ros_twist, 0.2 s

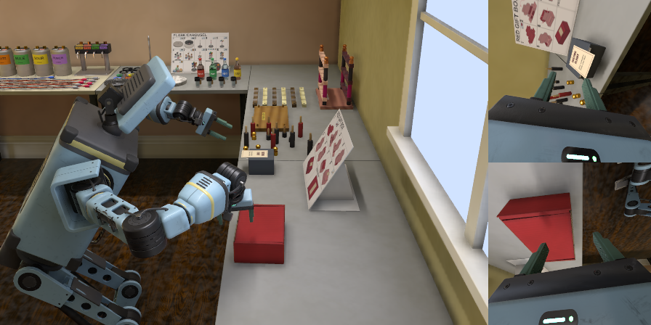R 512 -280 152, 11 40 -91, -99 13 -6, 86. L 577 408 177, 87 -18 -47, -46 9 -88, 51. Base. Camera 316 -1709 1010, 14 90 -42, 99 -17 -2

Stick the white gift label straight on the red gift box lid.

right_twist: {linear: {x: 0.101, y: -0.050, z: 0.007}, angular: {x: -0.09, y: 0.11, z: -0.68}}
right_gripper: {position: 0.086}
left_twist: {linear: {x: 0.000, y: 0.000, z: 0.000}, angular: {x: 0.00, y: 0.00, z: 0.00}}
left_gripper: {position: 0.051}
cmd_vel: {linear: {x: 0.000, y: 0.000}, angular: {z: 0.00}}
